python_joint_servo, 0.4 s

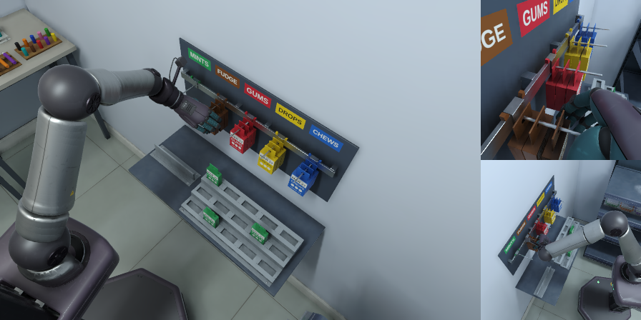R joints 8 38 16 93 110 -59 -17, 634 -108 318, 52 -13 -85, -24 -97 0, 53, tips 15 13 124, 21 81 126, 4 81 125, -13 76 122, -27 78 109. Torso joints 793. Base. Camera 6 -471 1144, 52 20 -83, 42 -91 4
arm.servo_j([0.136, 0.658, 0.277, 1.617, 1.912, -1.036, -0.304])
arm.gripper.move(0.053)
arm.move_thumb(0.015, 0.013, 0.124)
arm.move_index(0.021, 0.081, 0.126)
arm.move_middle(0.004, 0.081, 0.125)
arm.move_ring(-0.013, 0.076, 0.122)
arm.move_little(-0.027, 0.078, 0.109)
torso.move(0.793)
base.move(0.000, 0.000, 0.000)

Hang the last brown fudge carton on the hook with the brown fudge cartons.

arm.servo_j([0.134, 0.671, 0.274, 1.601, 1.907, -1.036, -0.300])
arm.gripper.move(0.038)
arm.move_thumb(0.016, 0.024, 0.123)
arm.move_index(0.020, 0.076, 0.125)
arm.move_middle(0.004, 0.077, 0.124)
arm.move_little(-0.027, 0.077, 0.109)
